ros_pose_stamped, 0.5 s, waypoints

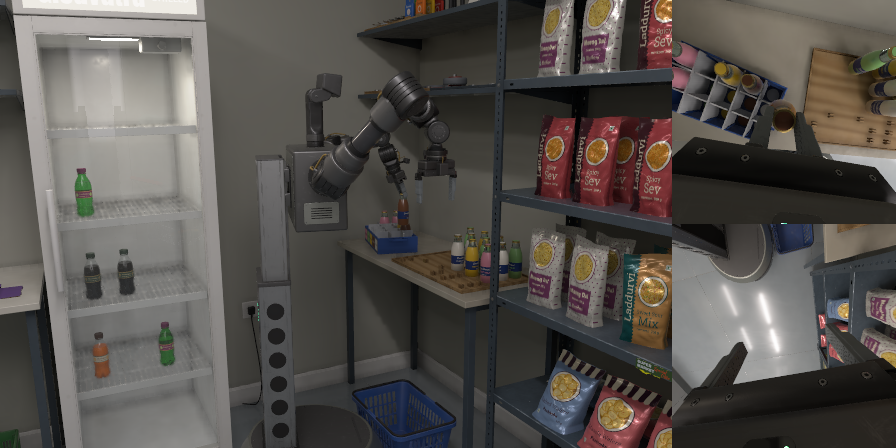R 398 -289 1203, -1 0 -100, 96 28 -1, 110. L 523 588 1085, 37 7 -93, 19 -98 0, 29. Base. Camera -184 -2096 1499, 14 97 -20, 99 -15 -2
right_pose: {position: {x: 0.3981, y: -0.2887, z: 1.2033}, orientation: {x: -0.600, y: -0.800, z: 0.001, w: 0.003}}
right_gripper: {position: 0.1100}
left_pose: {position: {x: 0.5234, y: 0.5883, z: 1.0853}, orientation: {x: -0.977, y: -0.092, z: -0.190, w: 0.016}}
left_gripper: {position: 0.0288}
base: {forward: 0.0000, left: 0.0000, turn_left: 0.000}

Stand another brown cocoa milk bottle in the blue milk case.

right_pose: {position: {x: 0.3979, y: -0.2898, z: 1.2030}, orientation: {x: -0.599, y: -0.801, z: 0.002, w: 0.003}}
left_pose: {position: {x: 0.4967, y: 0.6812, z: 1.0573}, orientation: {x: -0.972, y: -0.139, z: -0.188, w: 0.028}}
left_gripper: {position: 0.0189}
base: {forward: 0.0004, left: 0.0000, turn_left: 0.001}
